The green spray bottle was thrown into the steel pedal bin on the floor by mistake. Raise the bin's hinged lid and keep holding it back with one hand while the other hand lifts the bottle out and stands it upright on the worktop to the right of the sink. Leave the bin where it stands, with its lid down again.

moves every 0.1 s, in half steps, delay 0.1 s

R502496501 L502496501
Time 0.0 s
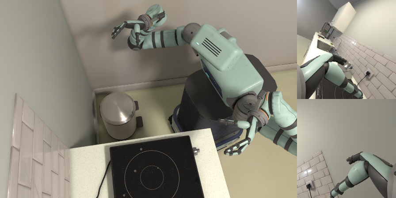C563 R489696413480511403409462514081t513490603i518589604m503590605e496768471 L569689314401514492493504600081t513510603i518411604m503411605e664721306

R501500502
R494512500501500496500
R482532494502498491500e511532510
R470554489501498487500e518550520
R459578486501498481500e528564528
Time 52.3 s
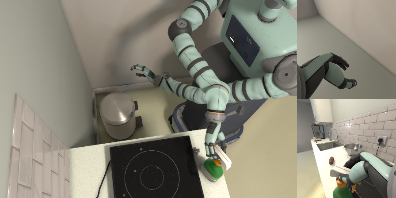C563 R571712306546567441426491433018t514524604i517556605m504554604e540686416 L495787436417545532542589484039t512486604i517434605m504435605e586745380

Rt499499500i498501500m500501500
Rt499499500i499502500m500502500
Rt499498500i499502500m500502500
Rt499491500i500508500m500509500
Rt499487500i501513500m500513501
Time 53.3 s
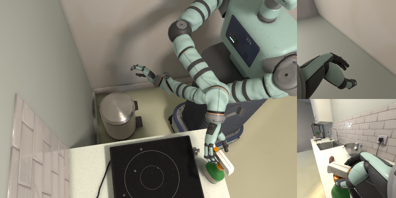C563 R571713306546567441426492433046t513510605i517569606m504569605e540687416 L495787436417545532542589484039t512486604i517434605m504435605e586745380

R501490504t500495500i501504500m500505500
R500484506
R496474509i500502500
R493466512e488474511
R490458517
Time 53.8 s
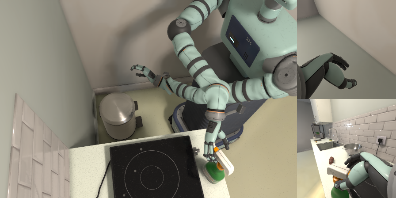C563 R570709307546567441426492433055t513506605i518573606m504573605e539683417 L495787436417545532542589484039t512486604i517434605m504435605e586745379

R485458521500502500500
R478460528502504499500
R470466537504506499500
R461474547504510499500
R453478556505514497500
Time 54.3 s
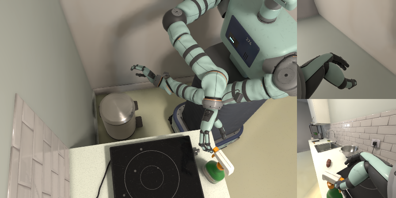C563 R564700315544568441424493436055t513505605i518573606m504573605e532677425 L495787436417545532542589484039t512486604i517434605m504435605e586746379

R447480559507516496500
R447484557507516496500e468476552
R455486551505514497500
R465488540504510499500
R478492526504506499500
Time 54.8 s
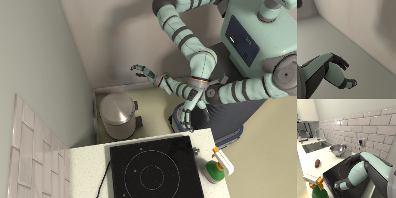C563 R550696328538569438416498446055t513505605i518573606m504573605e524672436 L494787436417545532542589484039t512486604i517434605m504435605e586745380

R489494513504504499500
R497496505
hold
hold
hold
hold
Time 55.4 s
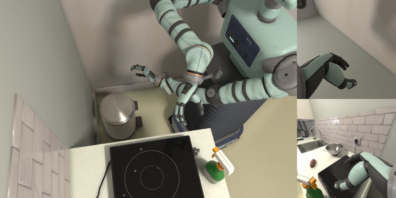C563 R547695332536570438414500449055t513505605i518573606m504573605e523671439 L494787436417545532542589484039t512486604i517434605m504435605e586745380

R503498497
hold
hold
hold
hold
hold
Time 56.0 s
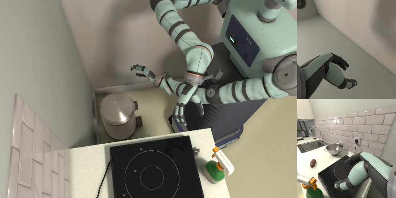C563 R547695332536570439414500449055t513505605i518573606m504573605e523671439 L494787436417545532542589484039t512486604i517434605m504435605e586745380

hold
hold
hold
hold
hold
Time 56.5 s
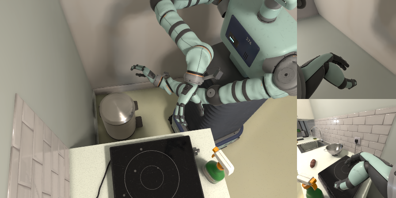C563 R547695332536570439414500449055t513505605i518573606m504573605e523671439 L494787436417545532542589484039t512486604i517434605m504435605e586745380

done
